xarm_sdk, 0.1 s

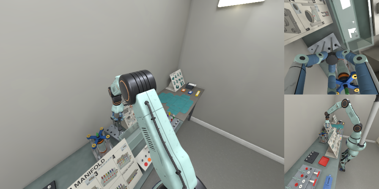R 529 -142 237, 0 0 -100, -62 78 0, 23, tips 0 -19 145, 17 10 146, -17 11 146. Base. Camera 29 143 804, 57 -63 -53, -74 -67 0
arm.set_servo_cartesian([528.8, -142.2, 237.0, 179.8, 0.1, -141.5])
arm.set_gripper_position(137)
arm.move_thumb(0.0, -18.7, 145.3)
arm.move_index(16.9, 9.7, 145.9)
arm.move_middle(-16.9, 10.9, 146.1)
base.move(0.0, 0.0, 0.0)

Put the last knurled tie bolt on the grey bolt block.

arm.set_servo_cartesian([528.8, -142.1, 231.9, 179.8, 0.1, -141.5])
arm.set_gripper_position(48)
arm.move_thumb(0.0, -2.3, 136.6)
arm.move_index(-6.0, -2.4, 131.9)
arm.move_middle(6.7, -1.5, 131.2)
base.move(-0.1, 0.0, 0.0)
